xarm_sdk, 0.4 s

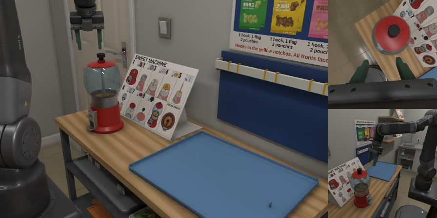R 455 309 366, 15 27 -95, 87 -49 0, 60. Base. Camera -74 -699 560, 61 70 -37, 75 -66 0
arm.set_servo_cartesian([454.9, 308.9, 366.4, -179.9, -18.1, 60.6])
arm.set_gripper_position(465)
base.move(0.0, 0.0, 0.0)

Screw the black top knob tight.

arm.set_servo_cartesian([404.9, 271.8, 375.3, -179.6, -30.4, 60.5])
base.move(0.0, -0.1, 0.0)
